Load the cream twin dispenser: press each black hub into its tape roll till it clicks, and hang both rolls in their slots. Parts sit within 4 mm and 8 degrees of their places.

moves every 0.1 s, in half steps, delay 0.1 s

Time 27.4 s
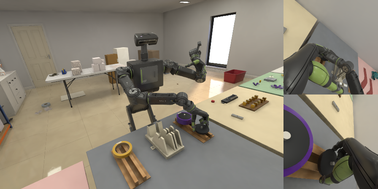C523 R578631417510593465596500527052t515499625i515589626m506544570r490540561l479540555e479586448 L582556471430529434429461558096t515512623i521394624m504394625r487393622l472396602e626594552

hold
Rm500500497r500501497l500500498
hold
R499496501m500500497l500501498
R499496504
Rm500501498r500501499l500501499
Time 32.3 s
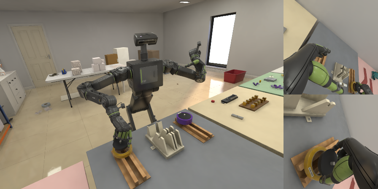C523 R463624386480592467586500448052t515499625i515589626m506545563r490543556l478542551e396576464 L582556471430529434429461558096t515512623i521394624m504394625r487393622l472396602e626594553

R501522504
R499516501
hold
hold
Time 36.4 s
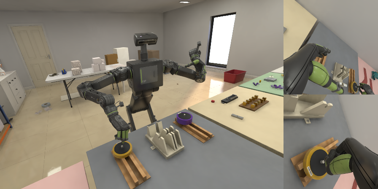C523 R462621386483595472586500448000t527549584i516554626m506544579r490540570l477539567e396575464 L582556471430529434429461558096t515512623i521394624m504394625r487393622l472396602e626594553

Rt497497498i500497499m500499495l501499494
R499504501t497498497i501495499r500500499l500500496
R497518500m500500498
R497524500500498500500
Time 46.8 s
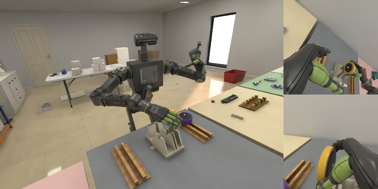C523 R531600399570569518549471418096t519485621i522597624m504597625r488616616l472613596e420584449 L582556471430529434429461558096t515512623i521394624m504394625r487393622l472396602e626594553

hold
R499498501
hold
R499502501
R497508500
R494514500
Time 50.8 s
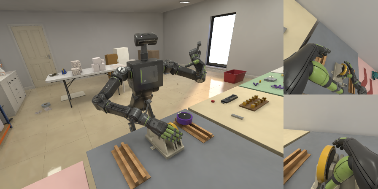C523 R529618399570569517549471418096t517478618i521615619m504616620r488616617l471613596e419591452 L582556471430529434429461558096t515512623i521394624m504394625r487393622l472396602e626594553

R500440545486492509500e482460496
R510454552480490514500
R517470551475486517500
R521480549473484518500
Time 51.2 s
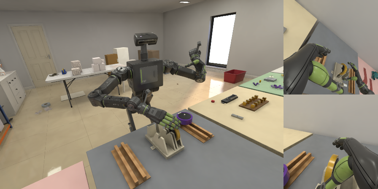C523 R530608408563576513557466425096t517478618i521615619m504616620r488616617l471613596e416585451 L582556471430529434429461558096t515512623i521394624m504394625r487393622l472396602e626594553

R523486548473486518500
R521492547473486518500
R520494545472486520500
R520494542470486518500
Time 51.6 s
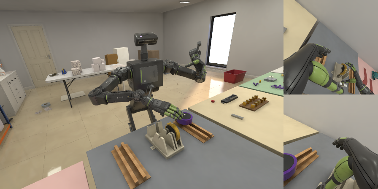C523 R534606417551586502569461439096t517478618i521615619m504616620r488616617l471613596e419583449 L582556471430529434429461558096t515512623i521394624m504394625r487393622l472396602e626594553

R521496544472486517500
R521498541473486518500
R520500540473486518500
R521502541473484518500
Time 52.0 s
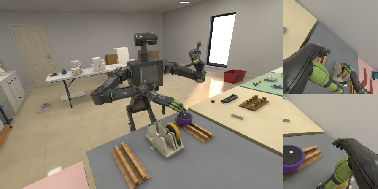C523 R538606426539591488581460456096t517478618i521615619m504616620r488616617l471613596e425581447 L582556471430529434429461558096t515512623i521394624m504394625r487393622l472396602e626594553

R521502541473484518500
R521504541472486520500e537484486
R520504542472486520500
R521504541473486518500
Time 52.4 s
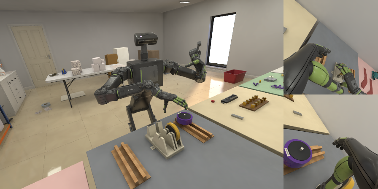C523 R543607434527592472590465474096t517478618i521615619m504616620r488616617l471613596e433579444 L582556471430529434429461558096t515512623i521394624m504394625r487393622l472396602e626594553

R521506541472486517500
R521508541472486517500
R521510541473486518500
R521512541473486518500
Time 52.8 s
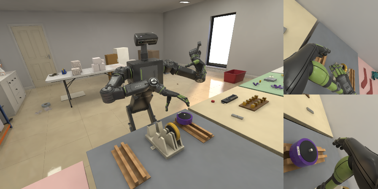C523 R548609442519587455596474490096t517478618i521615619m504616620r488616617l471613596e444577442 L582556471430529434429461558096t515512623i521394624m504394625r487393622l472396602e626594553

R521512541473486518500
R523514542473486518500
R523518542473486518500
R524520544472486517500e566488504
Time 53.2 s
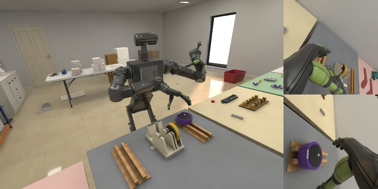C523 R553612450512579440599488505096t517478618i521615619m504616620r488616617l471613596e457576441 L582556471430529434429461558096t515512623i521394624m504394625r487393622l472396602e626594553

R524524541475488517500
R521528532483492511500
R517530520492496506500
R507518510
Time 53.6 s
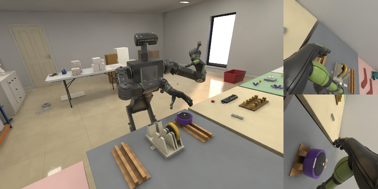C523 R559618457509569428599500513096t517478618i521615619m504616620r488616617l471613596e469576443 L582556471430529434429461558096t515512623i521394624m504394625r487393622l472396602e626594553

R500506503
hold
hold
R499510487
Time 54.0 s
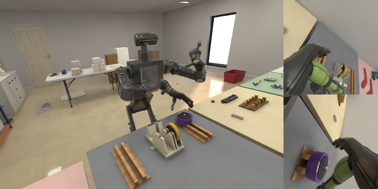C523 R559619458509569428599501513096t517478618i521615619m504616620r488616617l471613596e469577444 L582556471430529434429461558096t515512623i521394624m504394625r487393622l472396602e626594553

R501526470
R503538458
R501540456
R501532465500498497500
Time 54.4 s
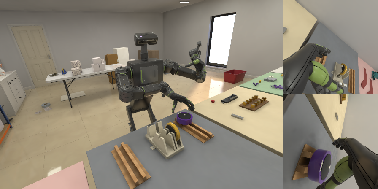C523 R560626451509569429599501513096t517478618i521615619m504616620r488616617l471613596e466580443 L582556471430529434429461558096t515512623i521394624m504394625r487393622l472396602e626594553

R500520477
R499508490
R497500500
hold
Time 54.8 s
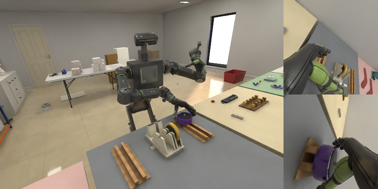C523 R560630446511569429599500514096t517478618i521615619m504616620r488616617l471613596e464582443 L582556471430529434429461558096t515512623i521394624m504394625r487393622l472396602e626594553

hold
R497498500t498496499i500494504m500492505
Rt498503502i500484505m500485503
Rt499513506i501484505m500484503
Rt501514505i500486503m500483501
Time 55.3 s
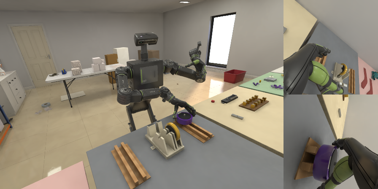C523 R560630446511569429599499514096t515481620i521602624m504602623r488616617l471613596e464582443 L582556471430529434429461558096t515512623i521394624m504394625r487393622l472396602e626594553

Rt502513504i500484503m500487502
Rt501510502i500484502m500486501
Rm499484500
Rt499516503i500487501m500484499
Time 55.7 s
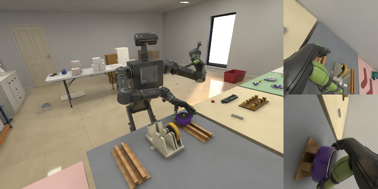C523 R560630446511569429599500514096t517485621i521597625m503597625r488616617l471613596e464582443 L582556471430529434429461558096t515512623i521394624m504394625r487393622l472396602e626594553

Rt499520504m500484499
Rt499524504
Rt500528504
hold
R499494501
R497470500e501476496
R496442496501502499500e497458492
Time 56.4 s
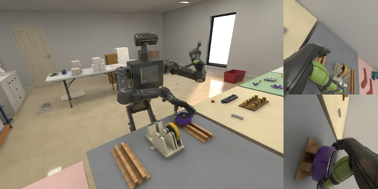C523 R560629446510570429599500514096t519487622i521599625m503598625r488616617l471613596e464580443 L582556471430529434429461558096t515512623i521394624m504394625r487393622l472396602e626594553

R489420489511506491500
R482414482521512484500
R476416473527514482500
R474426469528514480500
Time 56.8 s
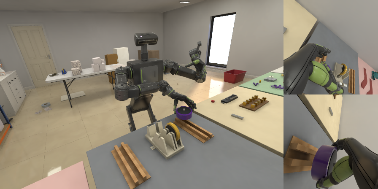C523 R557611443512577438599489506096t520489623i521601624m503600625r488616617l471613596e457573441 L582556471430529434429461558096t515512623i521394624m504394625r487393622l472396602e626594553

R473434465528516480500
R470440465528516480500e448484499
R467446462528516480500e443486500
R467452459528514480500e446490503
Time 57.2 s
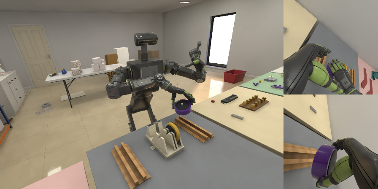C523 R553600436518586452597476493096t520489623i521601624m503601625r488616617l471613596e445569441 L582556471430529434429461558096t515512623i521394624m504394625r487393622l472396602e626594553

R466458458528514480500
R465458456528516480500
R460464455528516480500
R460468455528514480500
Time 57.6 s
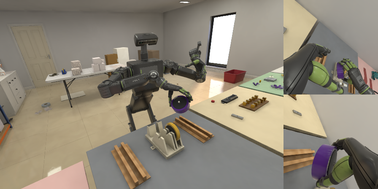C523 R546591427526591469591466475096t520489623i521601624m503601625r488616617l471613596e434569442 L582556471430529434429461558096t515512623i521394624m504394625r487393622l472396602e626594552

R462472453528514480500
R460476452528516480500
R459480453528516480500
R459482451528514480500
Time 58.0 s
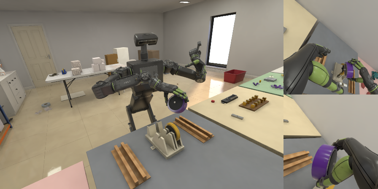C523 R538586417538592486581460457096t520489623i521601624m503601625r488616617l471613596e426571445 L582556471430529434429461558096t515512623i521394624m504394625r487393622l472396602e626594553

R457486449528514480500
R456492448530516482500
R456498448528516480500e475506511
R455504446528514480500
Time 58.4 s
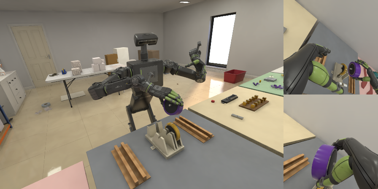C523 R528584405552585502567461438096t520489623i521601624m503601625r488616617l471613596e419573448 L582556471430529434429461558096t515512623i521394624m504394625r487393622l472396602e626594553

R453514448527514482500
R455526449528516480500
R459540453528516480500
R466554460525514483500
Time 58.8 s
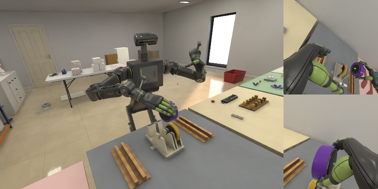C523 R520588395563576512556466424096t520489623i521601624m503601625r488616617l471613596e415579450 L582556471430529434429461558096t515512623i521394624m504394625r487393622l472396602e626594553

R479554476518510487500
R490546490510506493500
R497524500
R500506503
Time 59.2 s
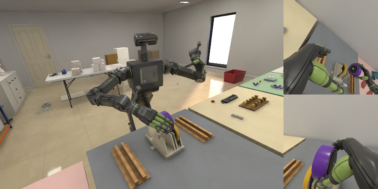C523 R517599390570569516548471417096t520489623i521601624m503601625r488616617l471613596e414584452 L582556471430529434429461558096t515512623i521394624m504394625r487393622l472396602e626594553

R500498503500500500500
hold
R499498504500498500500
R496502507500494500500
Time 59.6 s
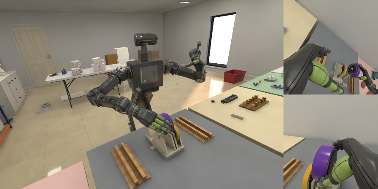C523 R517600390570569517548471417096t520489623i521601624m503601625r488616617l471613596e414585452 L582556471430529434429461558096t515512623i521394624m504394625r487393622l472396602e626594553

R494508508499492501500
R496514507
R499522504
R499532501500498500500
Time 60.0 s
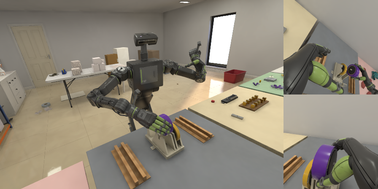C523 R516604391569570519552471419096t520489623i521601624m503601625r488616617l471613596e415587453 L582556471430529434429461558096t515512623i521394624m504394625r487393622l472396602e626594553

R499540501
R497548503
R499548501e504518504
R499542501
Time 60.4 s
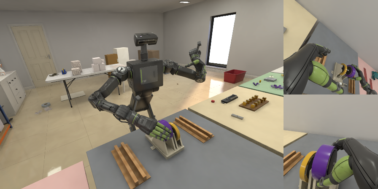C523 R516615391569570520552471420096t520489623i521601624m503601625r488616617l471613596e415591454 L582556471430529434429461558096t515512623i521394624m504394625r487393622l472396602e626594553

R500534503
R500526503
R499520501
R499510501
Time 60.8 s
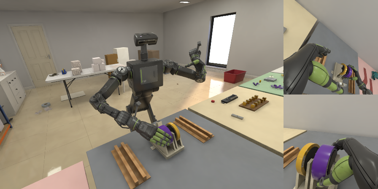C523 R516621391569570519552471420096t520489623i521601624m503601625r488616617l471613596e416595455 L582556471430529434429461558096t515512623i521394624m504394625r487393622l472396602e626594553

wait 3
Rt498512502i500491502m500489501
Rt499500500i499500500m500500501
Rt500498500i500502500m500502500r500502498l500502498
R500502503t500496499i500504500m500503500r500505497l500504496
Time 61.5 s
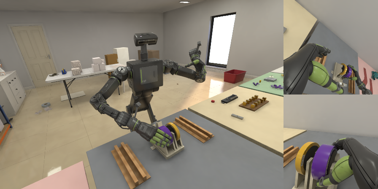C523 R516621391569570519552471420096t521488623i521603624m503603625r488616617l471613596e416595455 L582556471430529434429461558096t515512623i521394624m504394625r487393622l472396602e626594553

Rt499494498i500509497m500509497r500509493l499508492
Rt496487493i500514493m500515493r500513490l498511489
Rt495491494i500512493m501510495r500507494l499506494
Rt496497497i500504497r500499500l500500501
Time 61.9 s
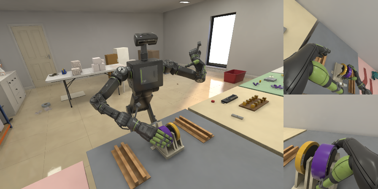C523 R516622391569570519552471420096t518478619i521615619m503615621r488627608l470623586e417595455 L582556471430529434429461558096t515512623i521394624m504394625r487393622l472396602e626594553

Ri500498500m501499500r500493505l502495506
R500496503t500502501i500496502r500492507l502494507
Rr500492506l501493507
Rr500494505l501494505
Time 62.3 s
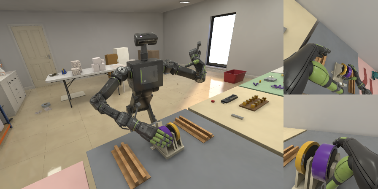C523 R516621392569570519552471420096t516478617i521615619m504615620r488620614l472617593e416595455 L582556471430529434429461558096t515512623i521394624m504394625r487393622l472396602e626594553

hold
hold
R484474501
R469450503500500503500
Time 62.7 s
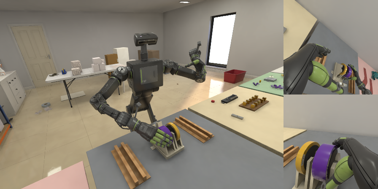C523 R515620392569570520552471420096t516478618i521615619m504615620r488616617l472613596e415594455 L582556471430529434429461558096t515512623i521394624m504394625r487393622l472396602e626594553

R456430510496504513500
R452422520493508524500
R453422527492510531500
R458430531490510533500
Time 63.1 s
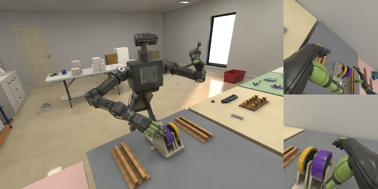C523 R506606394560578514552475419096t516478618i521615619m504615620r488616617l472613596e406581456 L582556471430529434429461558096t515512623i521394624m504394625r487393622l472396602e626594553

R459434533490510533500
R459436533490510533500
R463446531493508527500
R472460526496506518500
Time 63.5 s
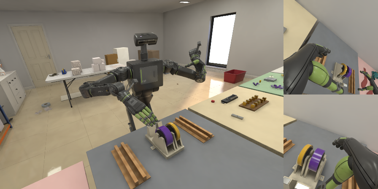C523 R496593400540591504551481416096t516478618i521615619m504615620r488616617l472613596e401571459 L582556471430529434429461558096t515512623i521394624m504394625r487393622l472396602e626594553

R486478514
hold
R499498501
hold
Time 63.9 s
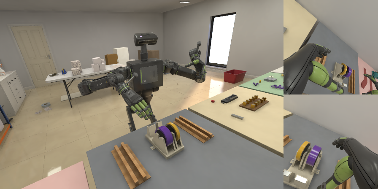C523 R493590403535594502550483415096t516478618i521615619m504615620r488616617l472613596e400570459 L582556471430529434429461558096t515512623i521394624m504394625r487393622l472396602e626594553

R500498503499500501500
hold
hold
hold
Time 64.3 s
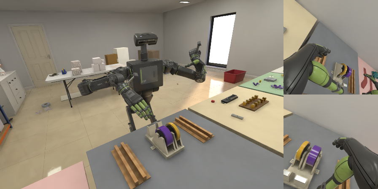C523 R493590403534594502551483415096t516478618i521615619m504615620r488616617l472613596e400570459 L582556471430529434429461558096t515512623i521394624m504394625r487393622l472396602e626594553

hold
hold
hold
hold
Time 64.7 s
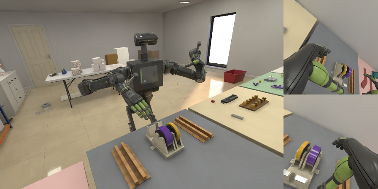C523 R493590403534594502551483415096t516478618i521615619m504615620r488616617l472613596e400570459 L582556471430529434429461558096t515512623i521394624m504394625r487393622l472396602e626594553

hold
hold
hold
hold
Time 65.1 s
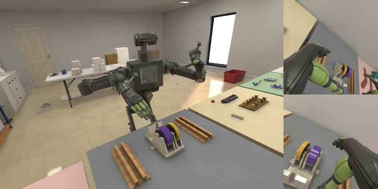C523 R494590403534594502551483416096t516478618i521615619m504615620r488616617l472613596e400570459 L582556471430529434429461558096t515512623i521394624m504394625r487393622l472396602e626594553

hold
hold
hold
hold
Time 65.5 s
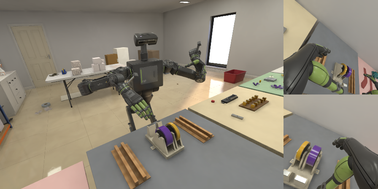C523 R494590403534594502551483416096t516478618i521615619m504615620r488616617l472613596e400570459 L582556471430529434429461558096t515512623i521394624m504394625r487393622l472396602e626594553

done
